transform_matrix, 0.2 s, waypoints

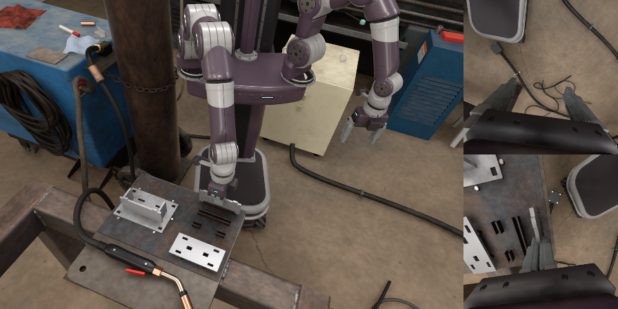R 483 -86 721, 0 0 -100, -93 37 0, 6. L 281 386 822, 0 0 -100, 0 100 0, 94. Base. Camera 1018 -122 1528, -67 7 -74, 2 100 8
right matrix: -0.370 -0.929 0.003 0.483 -0.929 0.370 0.001 -0.086 -0.002 -0.002 -1.000 0.721; gripper: 0.006
left matrix: -1.000 0.000 -0.002 0.281 0.000 1.000 -0.002 0.386 0.002 -0.002 -1.000 0.822; gripper: 0.094
base: 0.000 0.000 0.000

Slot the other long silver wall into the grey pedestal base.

right matrix: -0.375 -0.927 0.008 0.484 -0.927 0.375 -0.002 -0.087 -0.001 -0.008 -1.000 0.758; gripper: 0.000
left matrix: -1.000 0.001 -0.001 0.281 0.001 1.000 -0.001 0.385 0.001 -0.001 -1.000 0.823
base: 0.000 0.000 0.001
